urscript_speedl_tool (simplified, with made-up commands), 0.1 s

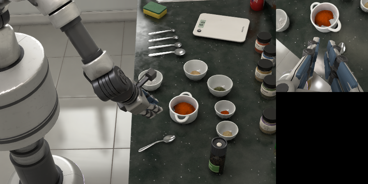R -15 901 860, 38 82 43, 40 27 -87, 19. Camera 1029, -4 69 72, 100 6 0

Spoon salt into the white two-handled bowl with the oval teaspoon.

speedl(in_tool([-0.097, 0.075, -0.067, -0.43, 0.49, -0.20]), a=5)
rq_move(157)
